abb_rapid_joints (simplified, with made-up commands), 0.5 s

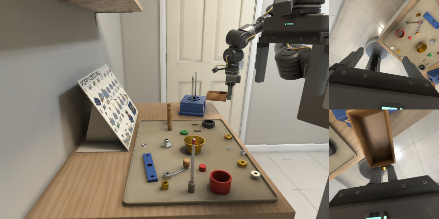R joints 54 144 -77 140 -62 11 -39, 47 -562 958, 0 1 -100, -75 -66 -1, 17. L joints 154 -13 -132 87 -26 64 -156, 453 -49 1180, 0 0 -100, 0 -100 0, 110. Torso joints 683. Base. Camera 876 193 1275, -48 -81 -34, -86 51 -1
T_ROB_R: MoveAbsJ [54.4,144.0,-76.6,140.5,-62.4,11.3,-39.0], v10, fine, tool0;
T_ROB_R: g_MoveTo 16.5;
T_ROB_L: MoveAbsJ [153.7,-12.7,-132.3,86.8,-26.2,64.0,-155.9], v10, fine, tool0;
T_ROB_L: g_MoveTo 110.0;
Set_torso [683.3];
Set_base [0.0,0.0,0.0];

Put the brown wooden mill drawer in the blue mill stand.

T_ROB_R: MoveAbsJ [55.6,144.2,-79.0,140.0,-62.4,9.6,-43.7], v30, fine, tool0;
T_ROB_R: g_MoveTo 7.8;
Set_base [-0.2,0.0,0.0];
